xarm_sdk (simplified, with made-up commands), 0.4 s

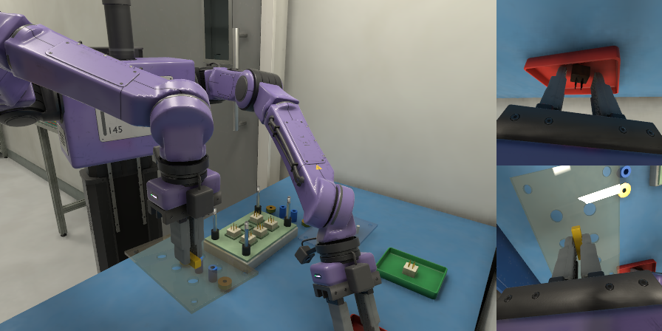R 569 -86 153, 0 0 -100, -15 99 0, 11. L 759 106 25, 51 -10 -85, 20 98 1, 38. Base. Camera 979 -272 457, -76 55 -35, 58 81 1
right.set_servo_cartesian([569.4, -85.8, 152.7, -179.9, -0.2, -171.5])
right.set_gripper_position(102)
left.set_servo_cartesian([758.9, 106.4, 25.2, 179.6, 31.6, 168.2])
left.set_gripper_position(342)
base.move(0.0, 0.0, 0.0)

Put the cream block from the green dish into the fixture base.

right.set_servo_cartesian([569.2, -85.7, 153.3, -179.9, -0.2, -171.5])
right.set_gripper_position(0)
left.set_servo_cartesian([757.8, 108.9, 49.7, 180.3, 30.8, 169.3])
base.move(-0.1, 0.0, 0.0)
